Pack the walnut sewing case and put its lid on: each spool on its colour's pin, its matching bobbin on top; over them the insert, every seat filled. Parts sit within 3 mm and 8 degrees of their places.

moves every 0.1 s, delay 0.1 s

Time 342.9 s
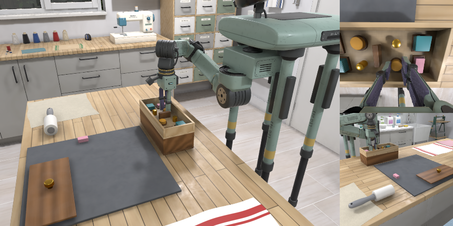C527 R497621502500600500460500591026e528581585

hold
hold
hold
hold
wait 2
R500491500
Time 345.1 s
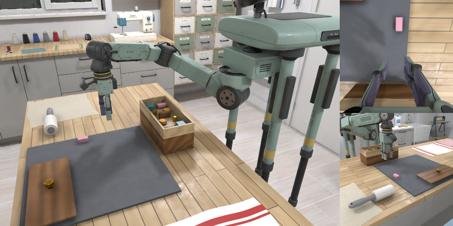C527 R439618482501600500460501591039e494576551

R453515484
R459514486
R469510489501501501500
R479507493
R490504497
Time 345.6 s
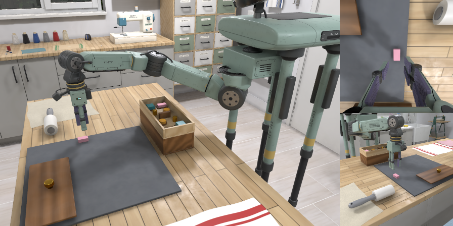C527 R415625473501600500460500592039e483581531

hold
hold
hold
hold
R500507500500500500496
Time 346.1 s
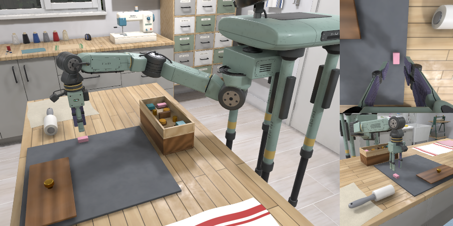C527 R414626473500600500460500592039e482582529

R500515500
R500522500500499500500
R500524500
R500521501
R499516500
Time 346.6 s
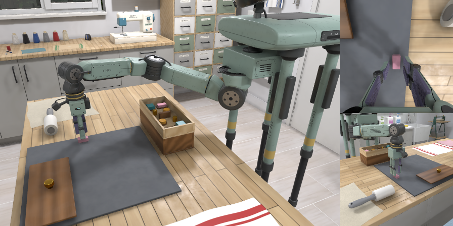C527 R414635473500600500460500591035e482586530

R500509500
hold
R500500500
hold
R500500500500500500479
hold
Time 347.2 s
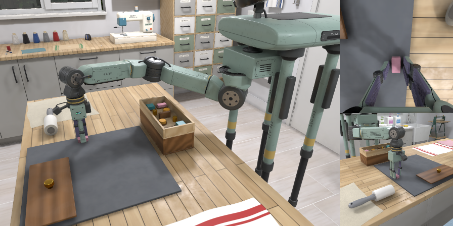C527 R414638473500600500460500591035e482588531

hold
hold
hold
hold
hold
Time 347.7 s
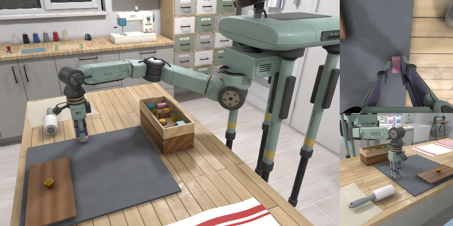C527 R414638473500600500460500591021e482588531

hold
R502492500
R506483499
R519478498
R533477497
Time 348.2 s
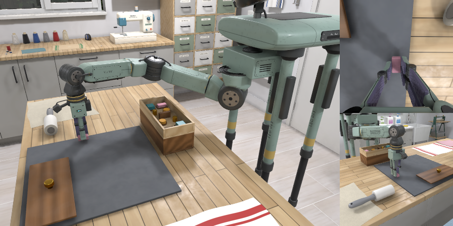C527 R415635473500600500460500591021e482586532

R543479496
R548481495
R550482495e513491521
R550482495
R550482495
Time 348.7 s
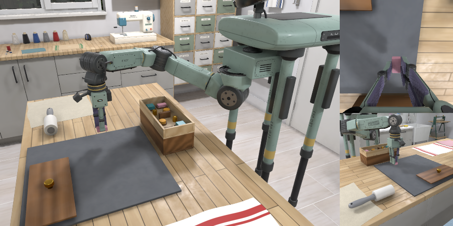C527 R438624471499600500460499591021e489579544

R550482494
R551482494
R551482494
R551482495
R551482495
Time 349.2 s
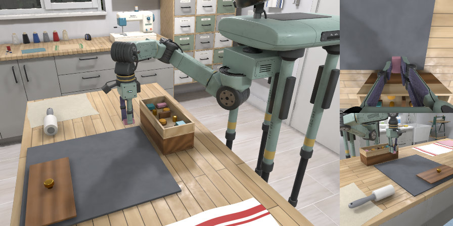C527 R462615468499600501460499591021e496571551

R551482494
R549484494499500499500
R546493494e503497502
R540504496e493510499
R527516497e490515499
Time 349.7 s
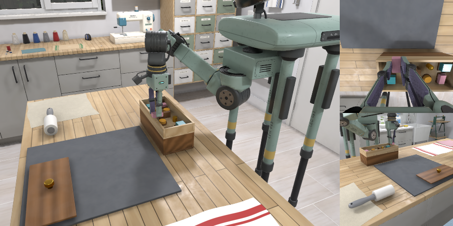C527 R492606465499600500460500591021e501565553

R513524498e493514501
R505524499e495511502
R501519500e497508502
R500511500
hold
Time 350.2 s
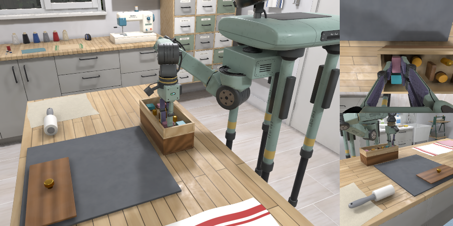C527 R499617465500600500460500591021e498571554

hold
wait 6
R500501500
R500502500
R500504500
R500505501
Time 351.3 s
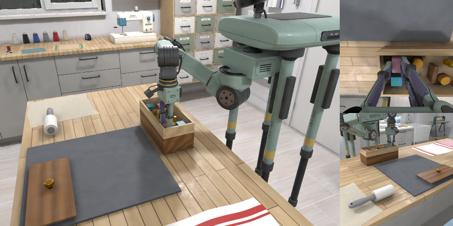C527 R499618465500600500460500591021e498572554

R500505500
R500505500
R500504500
hold
hold
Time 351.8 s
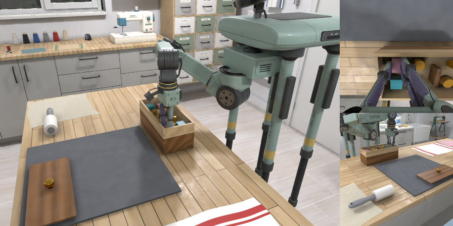C527 R499621465500600500460500591021e498573554

R500501500500500500511
hold
hold
hold
hold
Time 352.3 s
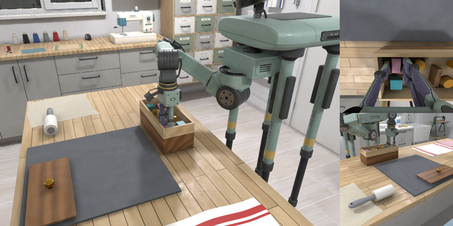C527 R499621465500600500460500592032e498573554

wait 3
R500491500500500500508
R499481500
R498470498
R493464495
R481471486500500501500
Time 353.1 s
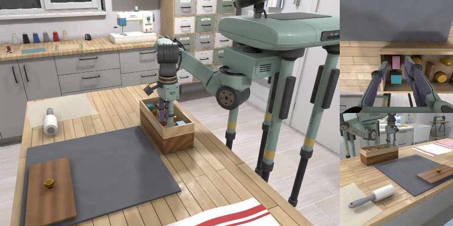C527 R499613465500600500460500592040e499570554

R468484478499500502500
R460499473499500503500
R457508471499500503500
R456511470499500503500e483507472
R455512469498500504500e483509471
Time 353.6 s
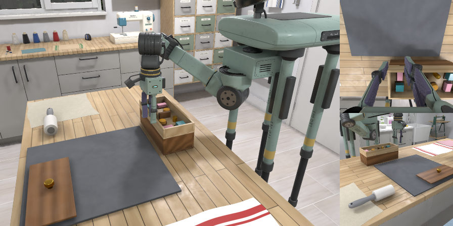C527 R482606453497600498460500591040e494566541

R455513469498500504500e485509471
R456513470499500504500
R455513469499500504500
R456512470498500504500
R455512469498500505500
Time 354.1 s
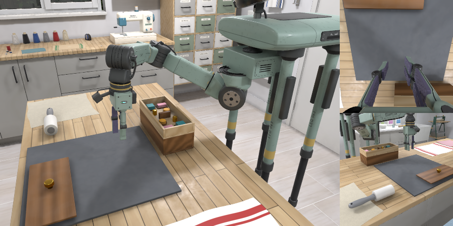C527 R460612438493600497460500591040e486570524

R456513470498500505500
R456513470498500504500
R454513469498500504500
R455512469499500504500
R456512469499500505500
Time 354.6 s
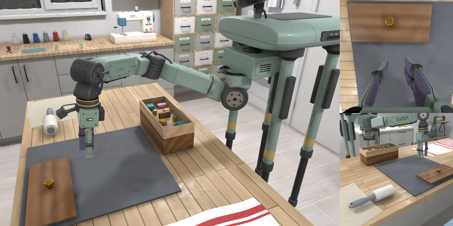C527 R434619420487599494460501591040e482576503

R460512472498500505500
R463510475
R473508482499500503500
R483505488
R490502495
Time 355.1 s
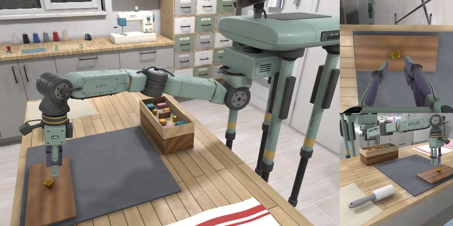C527 R416624406484598492460501591040e486583475

R497501498500501502500
hold
R499500500500500501500
hold
R500500500
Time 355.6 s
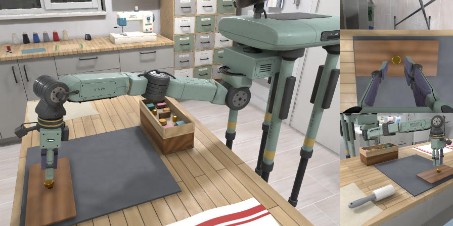C527 R412625404481598492460500592040e487584471

hold
hold
hold
R499506499
R497512499
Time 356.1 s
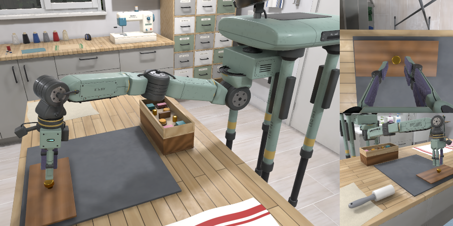C527 R412625404481598492460500592040e487584472

R496518499
R496520498
R496518499
R497513499
R499507500
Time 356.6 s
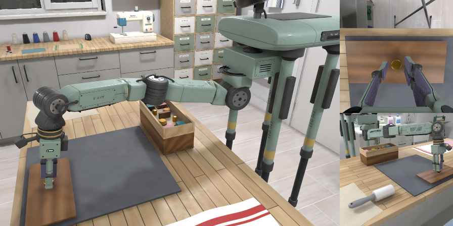C527 R411633403481598492460500592040e486588471

hold
R500500500
hold
R500500500500500500479
hold
R500500500
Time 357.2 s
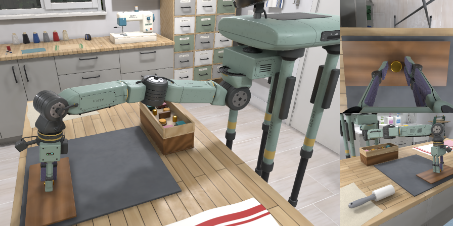C527 R410635403481598492460500592039e486589471

hold
hold
hold
hold
R500500500500500500504
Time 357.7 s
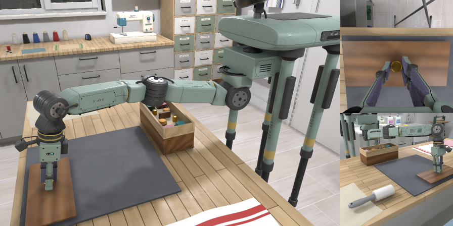C527 R410635403481598492460500592027e486589471

hold
hold
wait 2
R501491501
R504483504
R513478513
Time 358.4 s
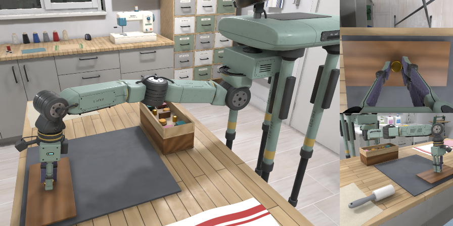C527 R410634404481598492460500592027e486589472

R522478522
R529479529
R535481534
R538482537
R538482537
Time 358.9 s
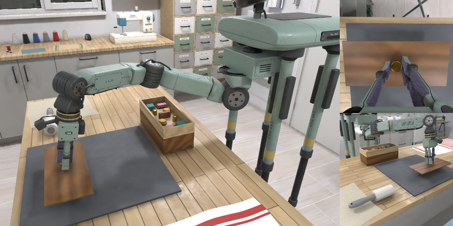C527 R423624416480598492460500592027e481580497

R538483537
R538483537e509490546
R539483537e507501544
R538483536e508504540
R537483536e512498539
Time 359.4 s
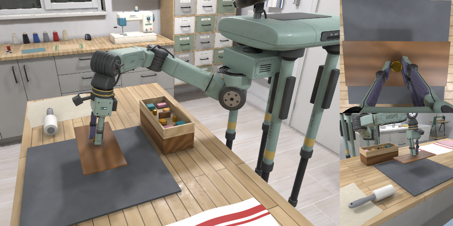C527 R444615436480598491460500592027e485574525

R537483537
R539484538
R539485538
R538486537
R538488537
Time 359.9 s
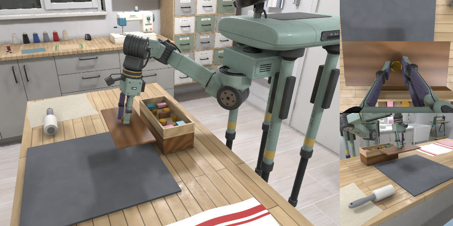C527 R464606457480598491460500592027e494572547

R539490538
R539491539e531500537
R539494538
R539497538
R538501537
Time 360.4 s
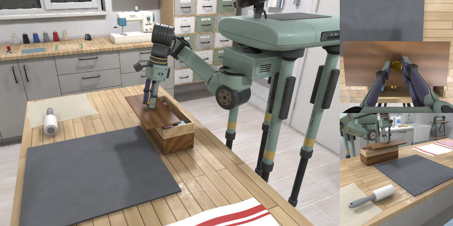C527 R485602477480598491460500592027e509572567

R534504534e534511531
R524509523e526509522
R513513512e513510513
R504511503e503507505
Re501502502
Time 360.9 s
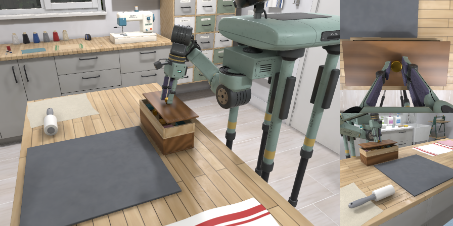C527 R499606492480598492460500592027e522578581

hold
hold
hold
hold
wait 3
R496500498
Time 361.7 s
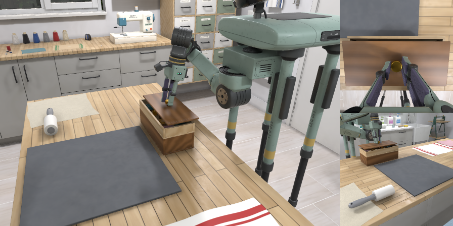C527 R499607492481598492460500592027e522579581

R492501496
R490501495
R492500497500500501500
R496499499
hold
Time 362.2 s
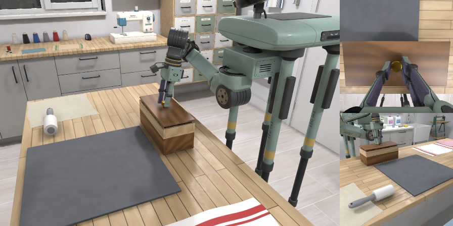C527 R496608490480598492460500592027e520578579

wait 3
R500500500
R500502500
R501504500
R501504500
R500504500
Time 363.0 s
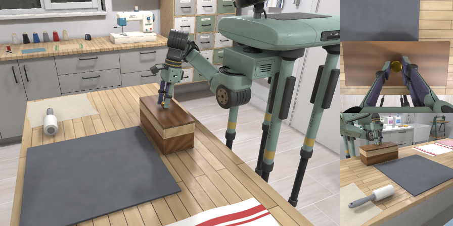C527 R496609490480598492460499592027e520579579

hold
hold
R500501500500500500512
hold
hold
hold
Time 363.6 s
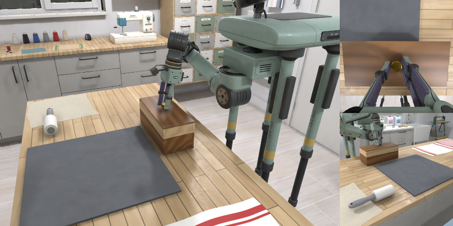C527 R496610490480598492460500592033e520580580

hold
hold
R501493500500500500532
R503484501
R506472502
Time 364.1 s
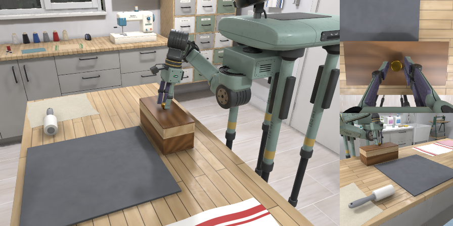C527 R496609490480598492460500592039e520579580

R507464503
R508460503
R508463503
R506473503
R503482502
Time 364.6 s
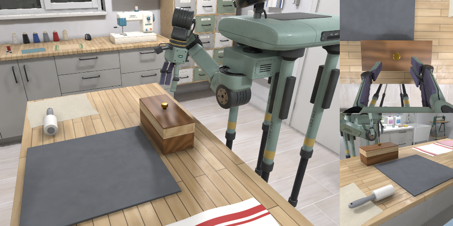C527 R500589492480598491460500591071e523570577

R501492501
hold
hold
hold
hold
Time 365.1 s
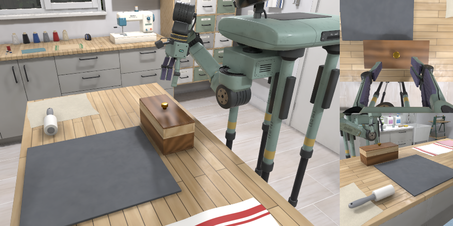C527 R500586492480598492460500591071e524568576

hold
hold
hold
hold
hold
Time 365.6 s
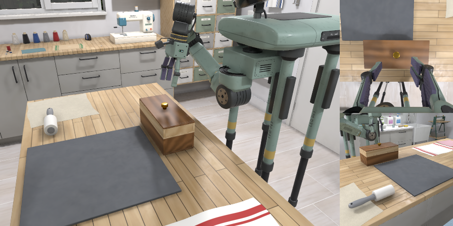C527 R500586492480598492460500592071e524568577

done
